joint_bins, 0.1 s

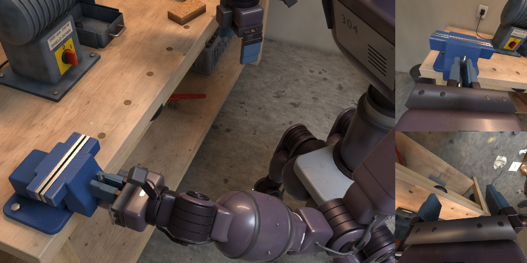R joints 93 58 -45 139 -77 106 -77, 445 -114 1058, 0 0 -100, 0 100 0, 94. L joints 51 8 5 94 58 -46 138, 800 78 976, 71 -70 -1, -70 -71 0, 10. Torso joints 154. Camera 803 533 1576, -26 -63 -73, -93 38 0

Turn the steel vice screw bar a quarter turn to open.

128 128 128 128 128 128 128 255 128 129 128 129 129 127 128 135 128
